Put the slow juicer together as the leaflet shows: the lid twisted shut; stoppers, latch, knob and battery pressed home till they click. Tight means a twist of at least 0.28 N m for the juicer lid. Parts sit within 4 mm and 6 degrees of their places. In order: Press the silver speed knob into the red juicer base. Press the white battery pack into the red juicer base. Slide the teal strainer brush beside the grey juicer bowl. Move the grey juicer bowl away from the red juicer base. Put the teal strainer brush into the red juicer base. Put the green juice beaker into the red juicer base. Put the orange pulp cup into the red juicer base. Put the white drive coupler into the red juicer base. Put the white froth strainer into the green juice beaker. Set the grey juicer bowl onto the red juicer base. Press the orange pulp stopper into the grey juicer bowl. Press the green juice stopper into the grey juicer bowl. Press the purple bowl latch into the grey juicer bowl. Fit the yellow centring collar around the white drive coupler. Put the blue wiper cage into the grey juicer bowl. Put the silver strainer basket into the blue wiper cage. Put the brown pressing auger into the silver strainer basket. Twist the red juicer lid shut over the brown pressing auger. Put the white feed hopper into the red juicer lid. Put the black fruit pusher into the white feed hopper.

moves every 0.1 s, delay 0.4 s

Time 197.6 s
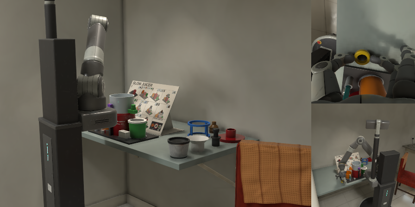C509 R402631848500600501559499580038t500466659i530608669m500527660r470608669e426484793

R523454484499501500500i500496502r500499500
R524455483
R524456483
R525457483r500498501
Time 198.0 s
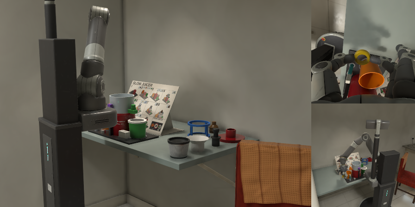C509 R407611845500600501559499580038t500466659i530599675m500527660r470600675e430473777

R527458482
R531463479
R536469476
R540478473499501500500
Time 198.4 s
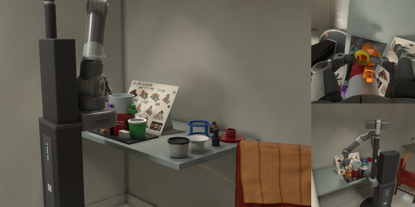C509 R418591838500600501560499580038t500466659i530595676m500527660r470598675e431464758

R542486471
R542493472
R541497473
R530505480
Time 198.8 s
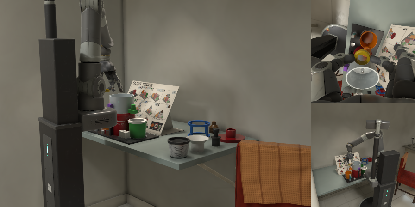C509 R431574829500600501560499580038t500466659i530595676m500527660r470596676e427460741

R516513489
R506513496
hold
hold
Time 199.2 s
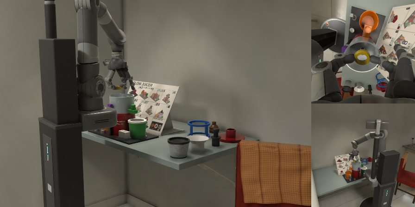C509 R450571817499600501561500579038t500466659i530595676m500527660r470596676e424459731

hold
R500506501499501500500
R501513501t500509496m500486496r500499500
R501513501499500500500t500507496m500489496
